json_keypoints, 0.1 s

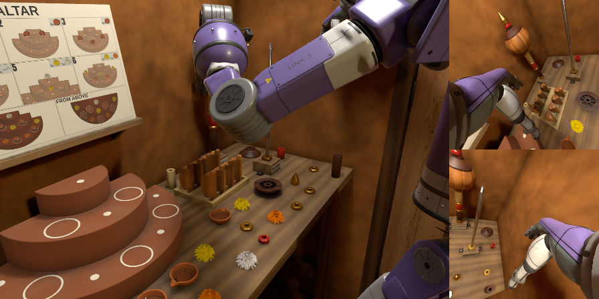R 563 -38 459, 0 0 -100, 100 0 0, 96, tips 15 -12 123, 21 106 124, 4 106 125, -13 107 122. L 456 398 363, 0 0 -100, -100 0 0, 96, tips 15 12 123, 21 -106 124, 4 -106 125, -13 -107 122. Base. Camera -439 629 562, 89 -26 -37, -29 -96 -2
{"right": {"points": [562.7, -37.9, 579.1, 504.8, -37.8, 459.0, 620.8, -37.8, 459.1], "thumb": [14.9, -12.0, 123.1], "index": [21.1, 105.6, 124.2], "middle": [3.9, 106.3, 125.3], "ring": [-12.6, 106.7, 121.6]}, "left": {"points": [456.6, 398.4, 482.6, 398.4, 398.4, 362.6, 514.4, 398.5, 362.5], "thumb": [15.0, 12.0, 123.1], "index": [21.1, -105.6, 124.2], "middle": [4.0, -106.2, 125.3], "ring": [-12.6, -106.9, 121.5]}, "base": [0.0, 0.0, 0.000]}

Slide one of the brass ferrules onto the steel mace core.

{"right": {"points": [563.1, -38.2, 579.0, 505.1, -38.2, 459.0, 621.1, -38.2, 459.0]}, "left": {"points": [456.7, 398.2, 482.5, 398.6, 398.2, 362.6, 514.6, 398.2, 362.5]}, "base": [6.5, 30.2, -0.054]}
